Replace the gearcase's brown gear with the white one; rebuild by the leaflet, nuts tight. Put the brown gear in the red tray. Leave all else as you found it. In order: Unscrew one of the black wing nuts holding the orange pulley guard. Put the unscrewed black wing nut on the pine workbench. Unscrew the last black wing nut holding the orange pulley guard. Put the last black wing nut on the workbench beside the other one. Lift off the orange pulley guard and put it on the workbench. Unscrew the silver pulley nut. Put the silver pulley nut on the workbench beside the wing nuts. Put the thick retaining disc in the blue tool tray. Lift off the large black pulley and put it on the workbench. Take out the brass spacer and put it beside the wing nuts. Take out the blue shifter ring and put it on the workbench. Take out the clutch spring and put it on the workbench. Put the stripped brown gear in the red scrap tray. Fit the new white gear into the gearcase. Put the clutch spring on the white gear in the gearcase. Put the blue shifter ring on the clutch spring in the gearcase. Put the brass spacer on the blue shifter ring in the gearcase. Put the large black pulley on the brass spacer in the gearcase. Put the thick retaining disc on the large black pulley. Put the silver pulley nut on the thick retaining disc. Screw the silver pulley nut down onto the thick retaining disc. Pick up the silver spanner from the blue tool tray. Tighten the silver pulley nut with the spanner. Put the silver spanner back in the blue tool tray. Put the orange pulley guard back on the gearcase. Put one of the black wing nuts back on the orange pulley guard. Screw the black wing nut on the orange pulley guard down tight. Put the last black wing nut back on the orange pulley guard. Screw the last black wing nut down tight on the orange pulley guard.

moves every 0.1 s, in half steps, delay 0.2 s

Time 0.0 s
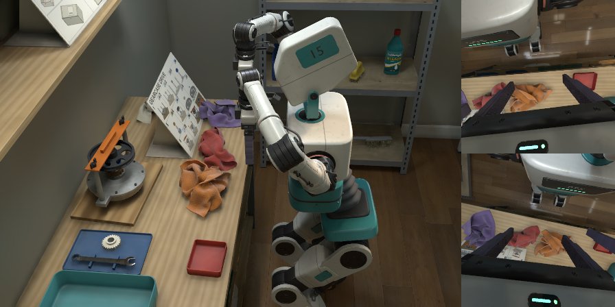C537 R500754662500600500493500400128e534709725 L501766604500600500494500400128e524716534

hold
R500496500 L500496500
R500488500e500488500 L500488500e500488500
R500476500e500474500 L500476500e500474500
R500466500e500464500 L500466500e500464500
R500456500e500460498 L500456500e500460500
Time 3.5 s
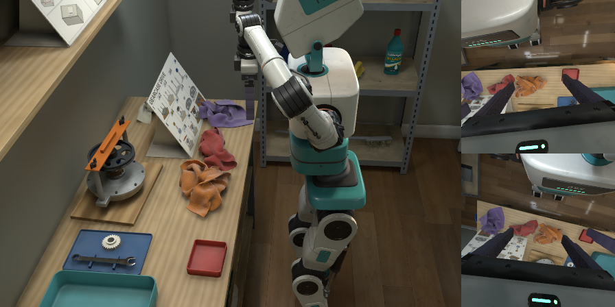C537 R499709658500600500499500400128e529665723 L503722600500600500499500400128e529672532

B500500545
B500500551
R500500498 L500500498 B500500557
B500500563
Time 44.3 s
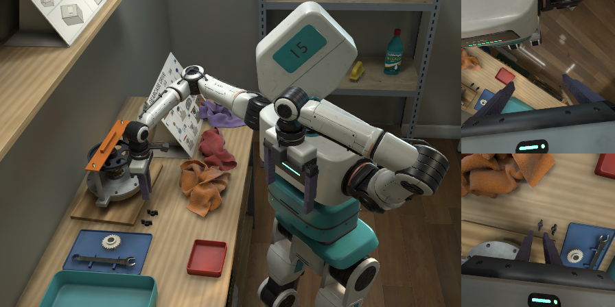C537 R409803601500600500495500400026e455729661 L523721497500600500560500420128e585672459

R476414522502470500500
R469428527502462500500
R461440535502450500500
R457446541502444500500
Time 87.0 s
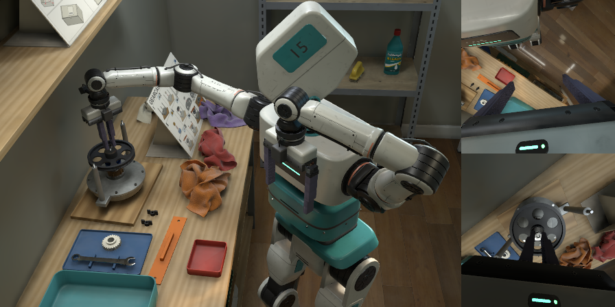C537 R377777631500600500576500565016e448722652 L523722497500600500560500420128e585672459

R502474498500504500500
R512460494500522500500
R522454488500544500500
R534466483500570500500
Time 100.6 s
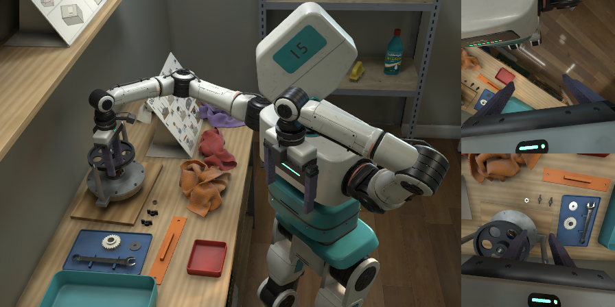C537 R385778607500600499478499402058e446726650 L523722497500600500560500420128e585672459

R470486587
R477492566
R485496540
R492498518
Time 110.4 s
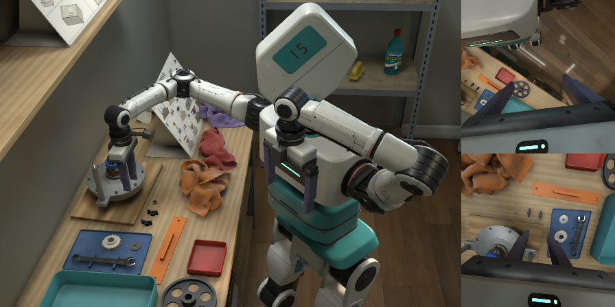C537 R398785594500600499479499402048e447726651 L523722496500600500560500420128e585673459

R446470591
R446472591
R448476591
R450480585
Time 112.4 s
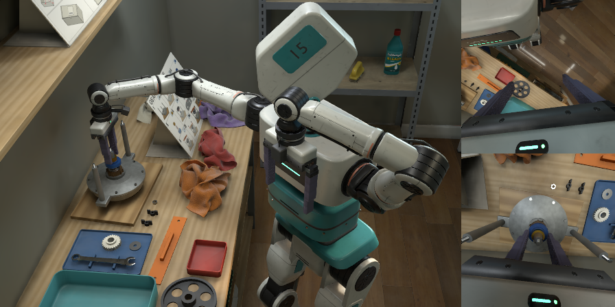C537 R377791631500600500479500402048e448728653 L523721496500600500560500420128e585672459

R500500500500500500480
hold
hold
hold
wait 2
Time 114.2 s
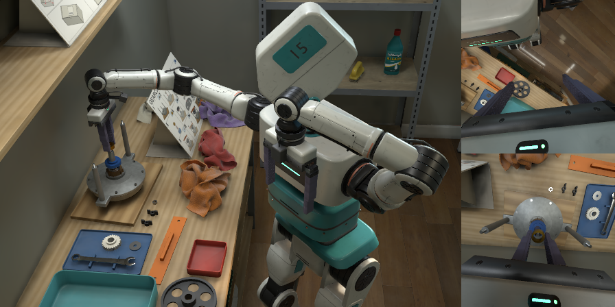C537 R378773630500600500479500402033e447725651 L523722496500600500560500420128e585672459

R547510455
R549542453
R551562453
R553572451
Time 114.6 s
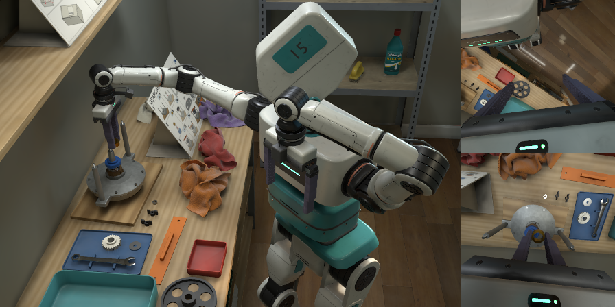C537 R387771621499600501479501402033e451727656 L523721496500600500560500420128e585672459

R553574451
R553574449
R553574451
R553574451
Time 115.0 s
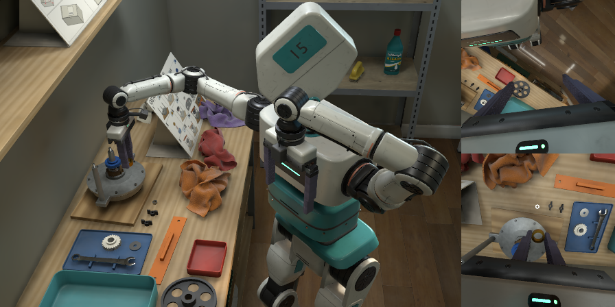C537 R398787610499600501479501402033e454730660 L523721497500600500560500420128e585672459

R553574451
R553572449
R553572449e488500488 Le502500500
R551572451
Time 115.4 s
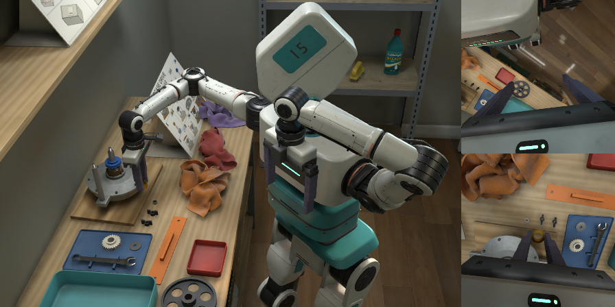C537 R410803599500600501479501402033e454732659 L523721497500600500560500420128e585672459

R541568461
R533566473
R516558486
R504548496
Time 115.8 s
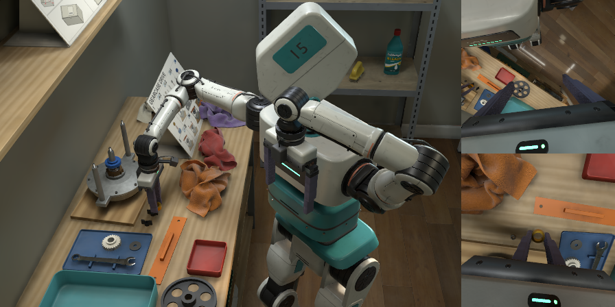C537 R420819590500600501479501402033e450733655 L523722496500600500560500420128e585672459

R500536500
R500524500
R500512502500502500500
hold
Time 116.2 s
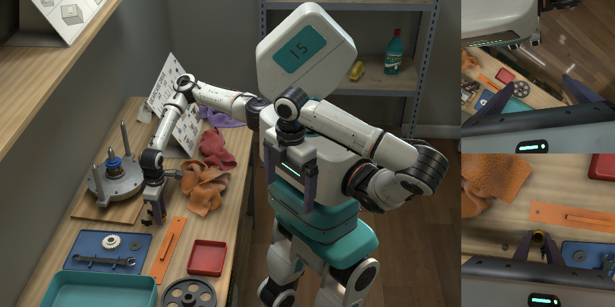C537 R421829589500600500479500402033e448734653 L523721497500600500560500420128e585672459

R500502500
hold
R500502500500500500515
hold
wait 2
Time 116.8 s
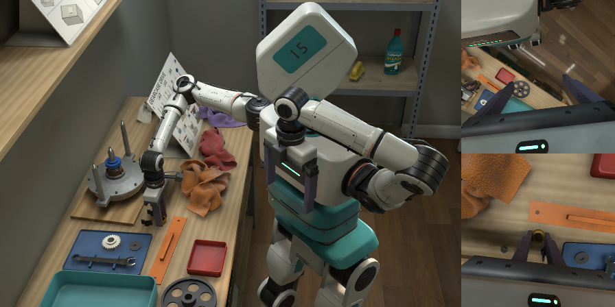C537 R421830589500600500478500402033e448734653 L523722497500600500560500420128e585672459

hold
hold
R500496500
R500476500
R498454500500500500524
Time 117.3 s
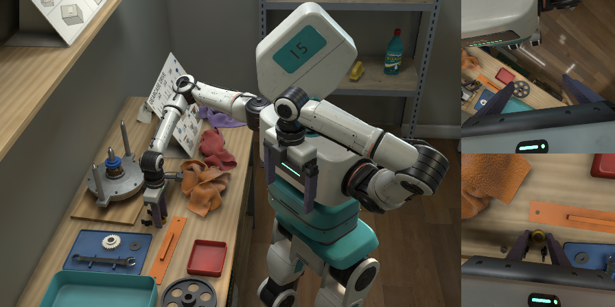C537 R421830589500600500478500402048e448735653 L523721496500600500560500420128e585672459

R492440506
R482432516
R467432533
R451434547
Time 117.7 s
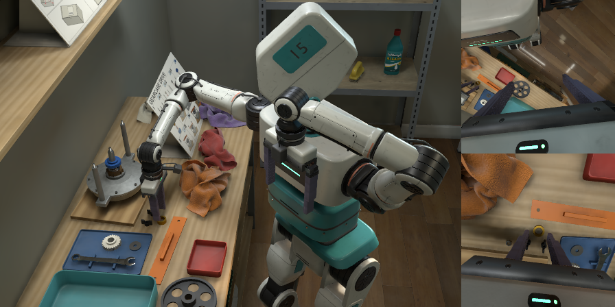C537 R419817591500600500478500402056e451733657 L523722496500600500560500420128e585672459

R443436555
R441436555
R441434553
R441434555
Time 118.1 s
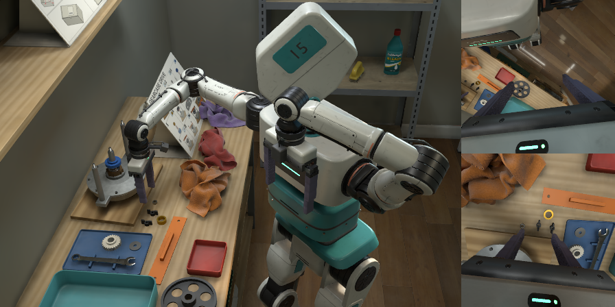C537 R407803602500600500479500402072e455731660 L523722497500600500560500420128e585672459

R441434555
R441434555
R441436555
R441440555e484480478
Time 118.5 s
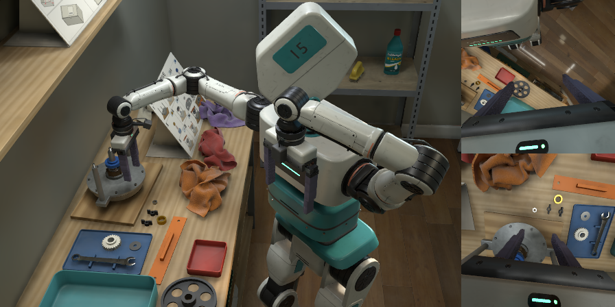C537 R394788614500600499478499402072e454730659 L523722497500600500560500420128e585672459

R439450555e481474474
R439460553e477480470
R451474545
R465488533
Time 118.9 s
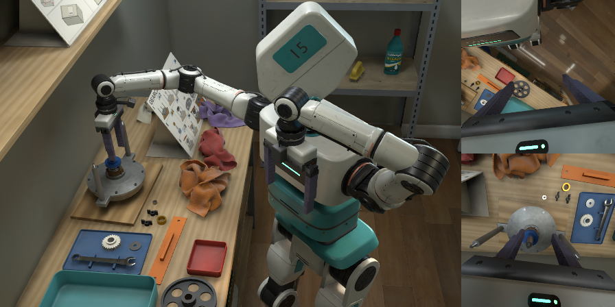C537 R382776626501600499478499402072e449725654 L523722496500600500560500420128e585672459

R480496518
hold
hold
R500500500
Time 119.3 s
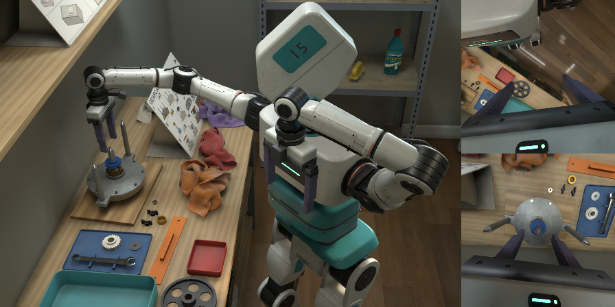C537 R377774631500600500479500402072e447724651 L523721497500600500560500420128e585672459

hold
hold
R500516500
R500536500
R500554500
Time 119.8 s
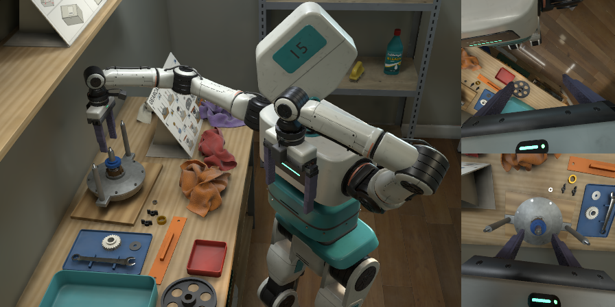C537 R377775631500600500478500402072e447724651 L523721496500600500560500420128e585672459

R500564500
R500564500
R500556500
R500540500
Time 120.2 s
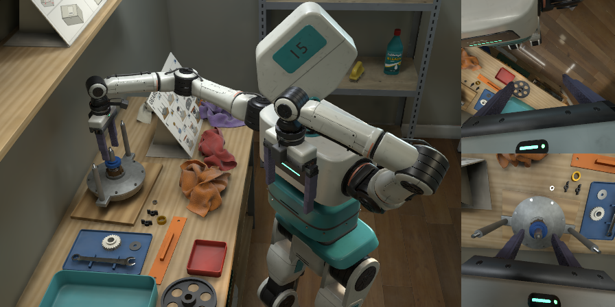C537 R377787631500600500478500402072e448728653 L523721497500600500560500420128e585672459

R500526500
R500512500
hold
hold
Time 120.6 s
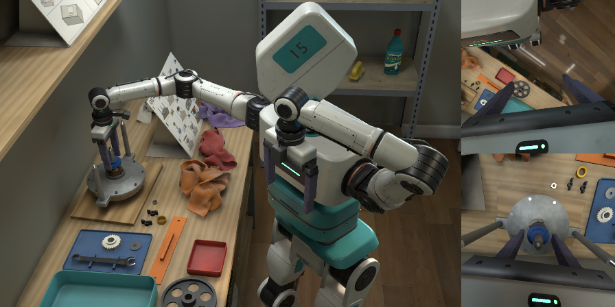C537 R377795631500600500478500402072e448729653 L523721497500600500560500420128e585672459

R500500500500500500476
hold
hold
hold
hold
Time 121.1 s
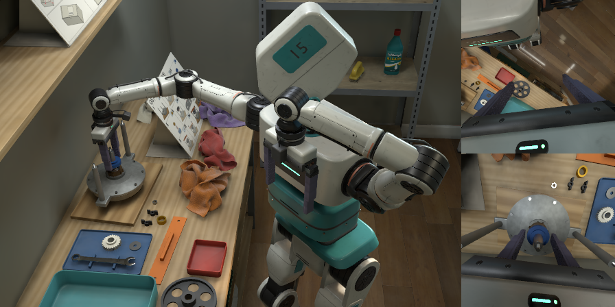C537 R377795631500600500478500402057e448729653 L523721496500600500560500420128e585672459

hold
R500476500
R500450500
R500436500
R500432500
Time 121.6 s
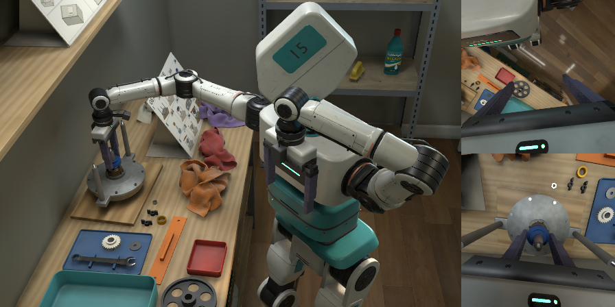C537 R377792631500600500478500402057e448728653 L523722497500600500560500420128e585672459

R500430500500498500500
R506430498e496478492
R526438495500490500500e506484508
R546454495500482500500e519498526
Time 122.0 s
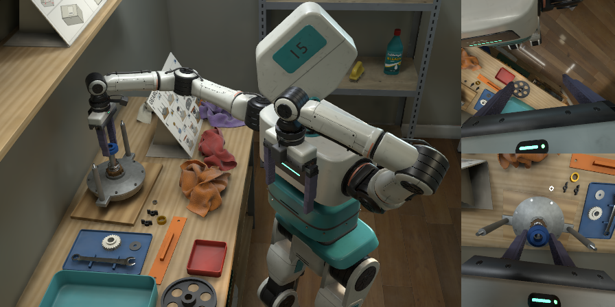C537 R377777631500600500479500402057e448725652 L523722496500600500560500420128e585672459

R560488495500478500500
R566524493500478498500
R568558491500476498500
R566580491500476498500
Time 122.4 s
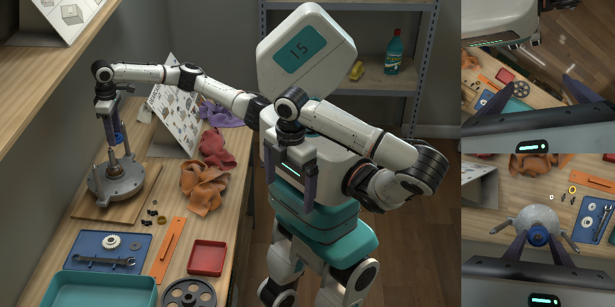C537 R388770629499600500492500400057e454727660 L523721497500600500560500420128e585672459

R566588491498476498500
R566590493498476498500
R566588493498478498500
R564588491498478498500e547518527
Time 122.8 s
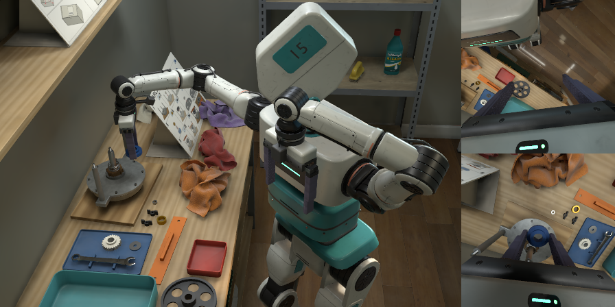C537 R402787627499600501511501401057e465733669 L523721497500600500560500420128e585672459

R560584491500478498500e536514521
R554582493500480500500e530510515
R534588497500488500500
R512590498498496500500
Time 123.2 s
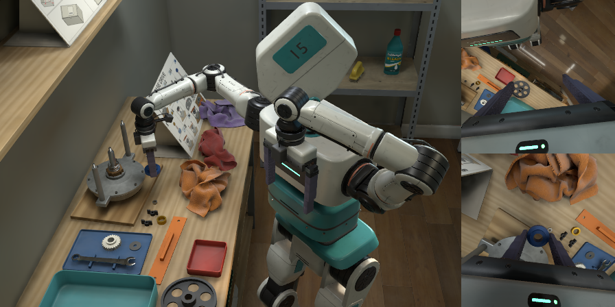C537 R415806626500600501527501404057e474735674 L523722497500600500560500420128e585672459

R502580500
R500562500
R500542502
R500526502
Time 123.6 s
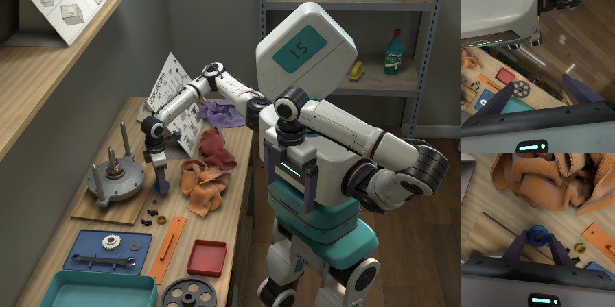C537 R419825625500600500531500405057e471734673 L523722497500600500560500420128e585672459

R500514500
hold
hold
hold
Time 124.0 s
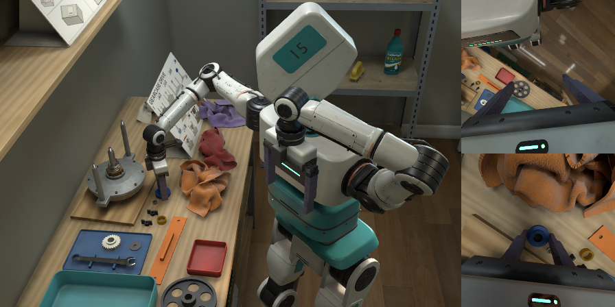C537 R419830625500600500531500405057e470734673 L523721496500600500560500420128e585672459

R500500500
hold
hold
hold
R500500500500500500516
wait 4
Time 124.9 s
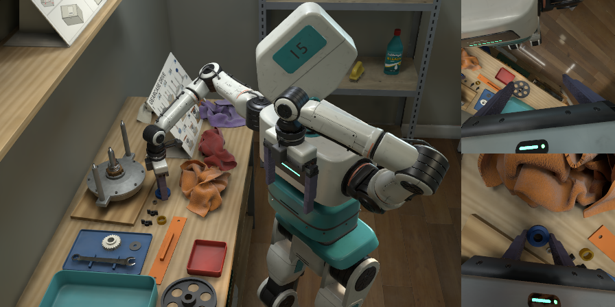C537 R419830625500600500531500405071e470734673 L523721496500600500560500420128e585672459

hold
R500492500
R500472500
R500446500
R500420500
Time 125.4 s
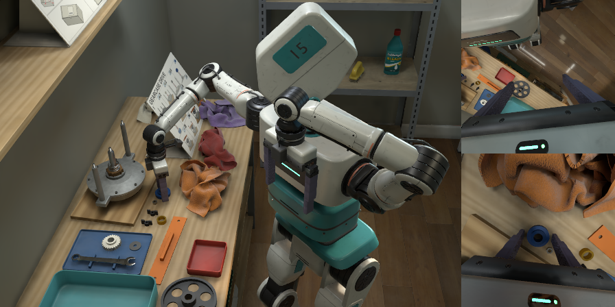C537 R419828625500600500531500405073e471734673 L523722496500600500560500420128e585672459

R492410500500500500484
R478418502
R458428505
R440430507
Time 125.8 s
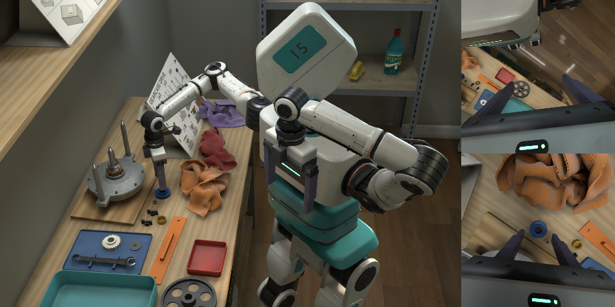C537 R417811626499600500531500405073e474734675 L523721497500600500560500420128e585672459

R430426507
R426424507
R426426509
R428428509
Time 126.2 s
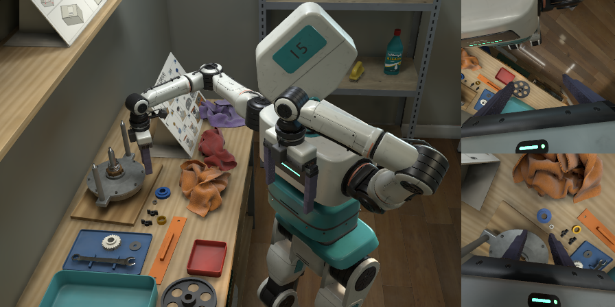C537 R404795627500600499531499405057e465732669 L523722497500600500560500420128e585672459

R428434507
R424448507
R426462509e453470445
R440474509e463476455
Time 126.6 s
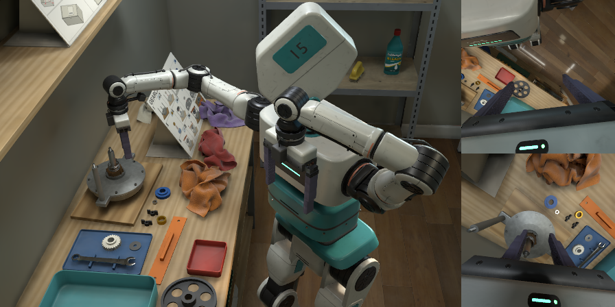C537 R388779629500600499531499405057e453728659 L523721497500600500560500420128e585672459

R460482507e473484467
R482496504
hold
hold
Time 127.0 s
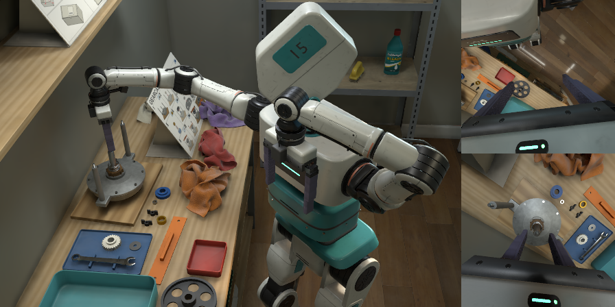C537 R377774630500600499531499405057e447724651 L523722496500600500560500420128e585672459

hold
hold
R500522500
R500548500
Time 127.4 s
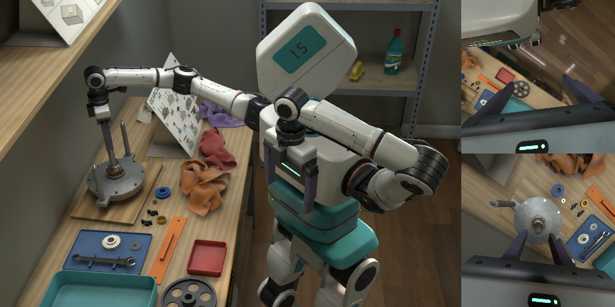C537 R377774631500600500531500405057e447724651 L523721496500600500560500420128e585672459

R500568502
R500578500
R500580500500500500500
R500574500
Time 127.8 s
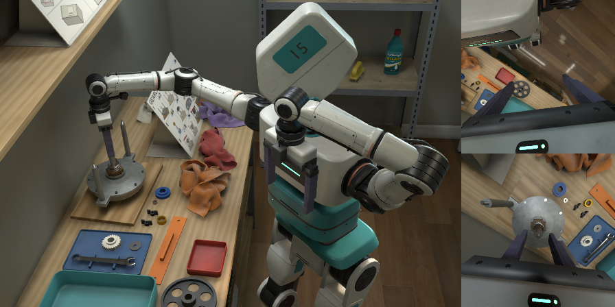C537 R377786631500600500531500405057e448728653 L523721497500600500560500420128e585672459

R500554500
R500534500
R500516500
hold
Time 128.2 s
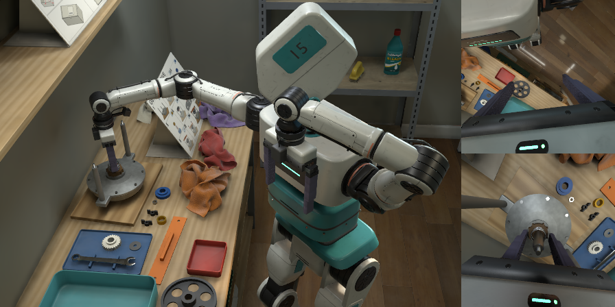C537 R377800631500600500531500405057e448730653 L523721497500600500560500420128e585672459

hold
R500500500500500500479
hold
hold
hold
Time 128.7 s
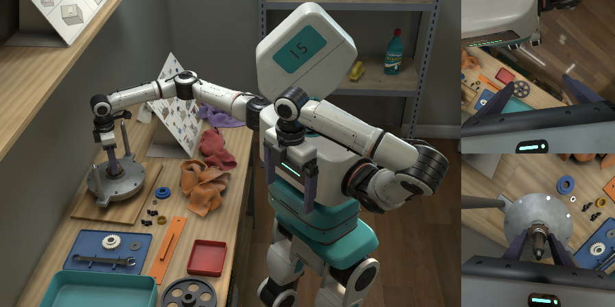C537 R377801631500600500531500405057e448731653 L523721497500600500560500420128e585672459

hold
hold
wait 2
R500476500
R500452500
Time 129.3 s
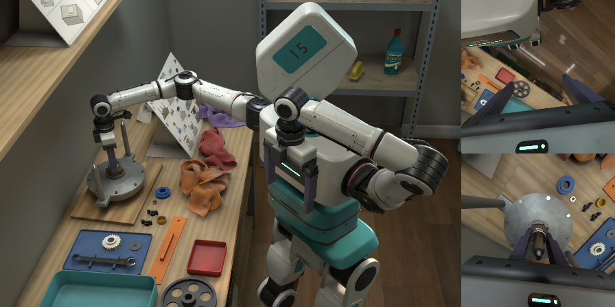C537 R377801631500600500531500405040e448731653 L523721496500600500560500420128e585672459

R500436500
R500432500
R500430500
R502430500e494478490
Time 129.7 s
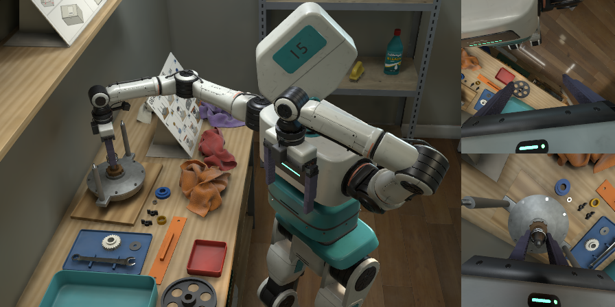C537 R377788631499600500531500405040e448728653 L523721497500600500560500420128e585672459

R504430498
R510432494500504500500
R532446485502510500500
R552468475502516500500
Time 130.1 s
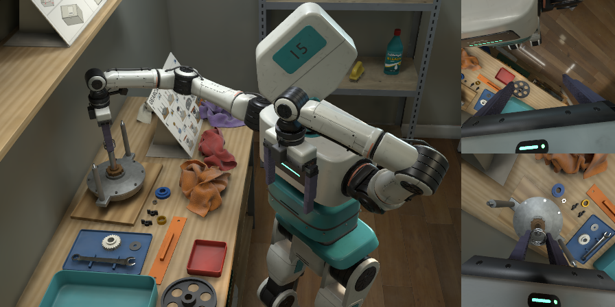C537 R378773630499600500530500404040e448724652 L523722496500600500560500420128e585672459

R559506471500518498500
R559540471498518496500
R559568471498518498500
R561582469498518498500
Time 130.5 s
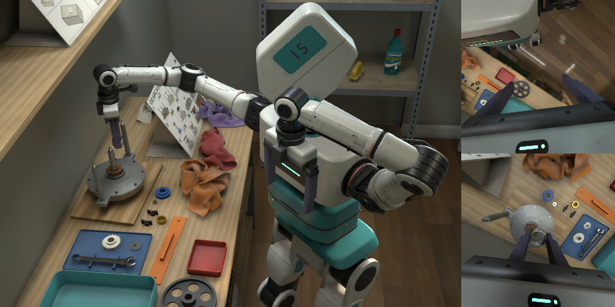C537 R390773624499600501517501401040e453727659 L523721496500600500560500420128e585672459

R561588469498520498500
R561588469498520498500
R561588471498518498500
R561588471498518500500
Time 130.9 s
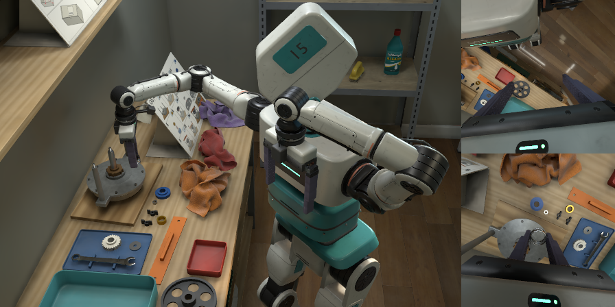C537 R403791618499600501503501400040e460731665 L523721496500600500560500420128e585672459

R561586469498518500500
R561586471498518498500
R561584471498518498500
R555582473500518500500
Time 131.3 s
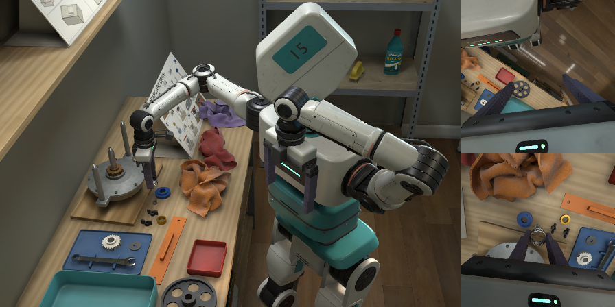C537 R416811611500600501489501401040e464732668 L523721497500600500560500420128e585672459

R540570479500512500500
R522556490498506500500
R508540498
R502526500
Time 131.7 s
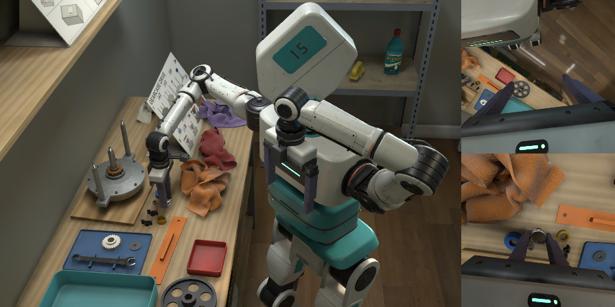C537 R425826607500600500479500402040e462733667 L523722496500600500560500420128e585672459

R500512500
hold
R500502500
hold
R500502500500500500516
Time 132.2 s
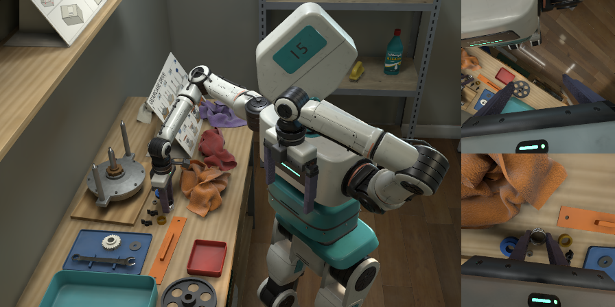C537 R425830607500600500479500402040e461733666 L523722496500600500560500420128e585672459

hold
hold
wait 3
R500496500
R500474500
